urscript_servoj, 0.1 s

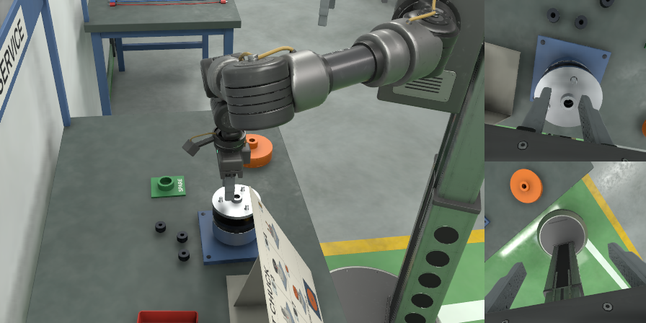R joints 115 14 -72 143 -83 34 -134, 299 -102 410, 0 0 -100, 0 -100 0, 110. L joints 97 56 -118 122 -69 -8 -2, 407 368 164, 0 0 -100, 42 -91 0, 38. Torso joints 897. Base. Camera 130 1256 957, 21 -76 -61, -96 -29 3
servoj([2.0092, 0.2426, -1.2515, 2.5004, -1.4475, 0.5849, -2.3472]) # right
rq_move(0) # right
servoj([1.6881, 0.9789, -2.0561, 2.1252, -1.2033, -0.1384, -0.0340]) # left
rq_move(168) # left
set_torso([0.897])
set_base([0.000, 0.000, 0.0000])

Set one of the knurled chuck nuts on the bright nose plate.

servoj([2.0084, 0.2426, -1.2534, 2.4961, -1.4496, 0.5840, -2.3526]) # right
servoj([1.6713, 1.0091, -2.0551, 1.9102, -1.1781, -0.0728, -0.2651]) # left
